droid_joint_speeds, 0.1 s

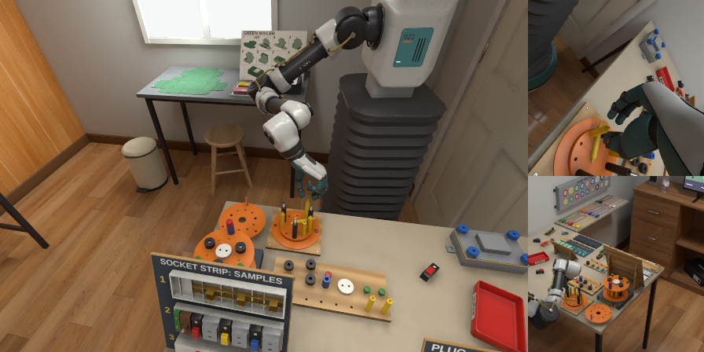R joints -4 54 121 80 -78 -68, 371 -307 112, 23 -8 -97, 2 100 -8, 20, tips 15 29 124, 24 64 125, 6 64 125, -10 40 66, -21 39 60. Torso joints 387. Base. Camera 954 -385 685, -76 -7 -65, -6 100 -4

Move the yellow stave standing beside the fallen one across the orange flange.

[0.02, -0.19, -0.12, -0.13, -0.08, -0.13, 0.79, 0.000, 0.000, 0.000, 0.000, 0.000, 0.000, 0.000, 0.000, 0.000, 0.000, 0.000, 0.000, 0.000, 0.000, 0.000, 0.000, 0.000, 0.000, 0.00]
